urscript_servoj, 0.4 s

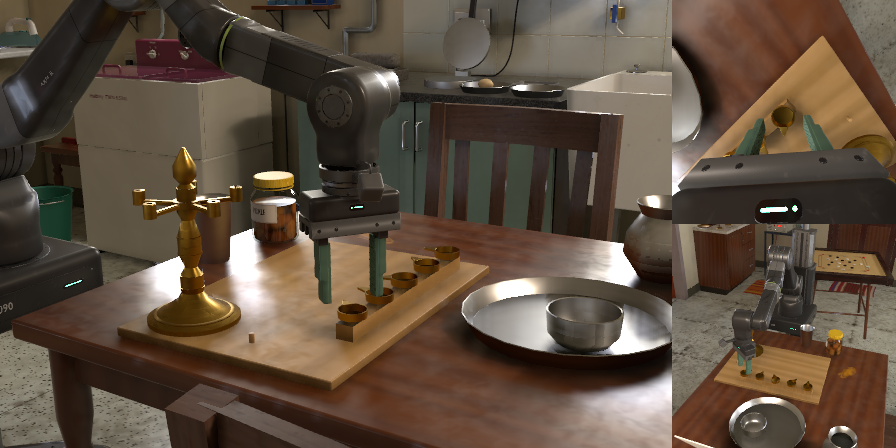R joints -7 60 47 0 73 43, 743 17 822, 0 0 -100, -59 -81 0, 55. Torso joints 357. Base. Camera 1293 -809 1181, -55 79 -27, 83 56 -2
servoj([-0.1208, 1.0439, 0.8137, -0.0014, 1.2806, 0.7465])
rq_move(128)
set_torso([0.357])
set_base([0.000, 0.000, 0.0000])

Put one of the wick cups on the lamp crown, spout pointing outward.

servoj([-0.1206, 1.0631, 0.8193, -0.0009, 1.2558, 0.7485])
set_base([0.000, 0.000, 0.0002])
